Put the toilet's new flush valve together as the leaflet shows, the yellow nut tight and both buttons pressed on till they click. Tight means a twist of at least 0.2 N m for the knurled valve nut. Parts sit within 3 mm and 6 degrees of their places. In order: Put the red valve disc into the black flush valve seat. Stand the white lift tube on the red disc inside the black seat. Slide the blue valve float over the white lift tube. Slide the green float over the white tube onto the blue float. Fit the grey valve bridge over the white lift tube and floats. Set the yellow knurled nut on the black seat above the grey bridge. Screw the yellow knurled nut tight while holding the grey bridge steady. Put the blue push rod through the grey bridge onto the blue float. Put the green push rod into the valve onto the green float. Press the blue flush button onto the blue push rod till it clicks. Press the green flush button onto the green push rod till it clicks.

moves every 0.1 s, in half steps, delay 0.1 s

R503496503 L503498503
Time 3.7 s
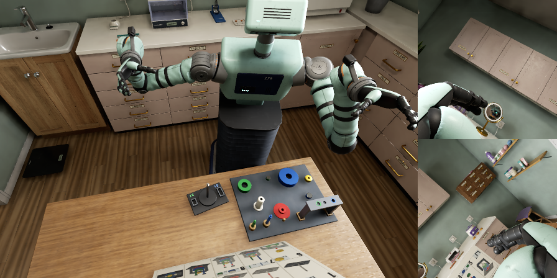C550 R453594383576497435436513424080t513490603i518589604m503590605e425656467 L595583335446503416419525553081t513510603i518411604m503411605e626657379

B500496500
R502496502 B499486500
B498472500
B498460500
L482492504 B497450500
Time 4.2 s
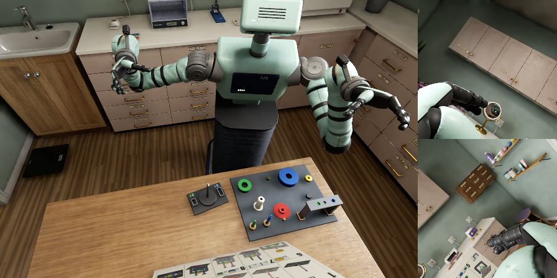C550 R446593384576498435436512424080t513490603i518589604m503590605e418656468 L588583335446502416419525553081t513510603i518411604m503411605e619657380

B496444499
B496442499
B497443500
B497448500
B497456499
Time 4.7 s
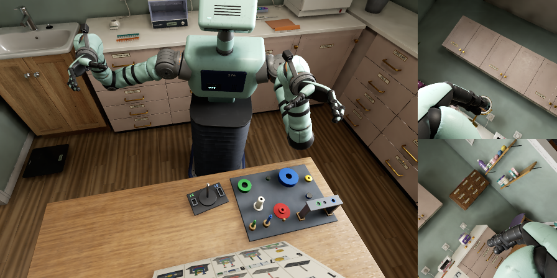C550 R413594388576497435436513424080t513490603i518589604m503590605e388656472 L555582339446503416419526553081t513510603i518411604m503411605e589657384

B498467499
B499479500
hold
hold
hold
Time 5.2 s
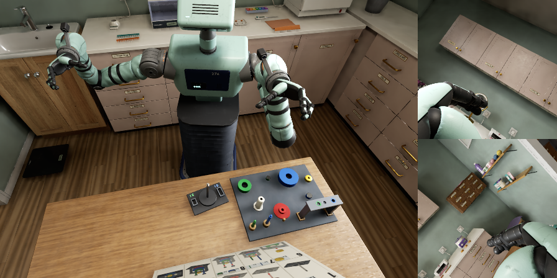C550 R401594390576497435436513424080t513490603i518589604m503590605e373656473 L543583341446503416419525553081t513510603i518411604m503411605e574657386

hold
hold
hold
hold
hold
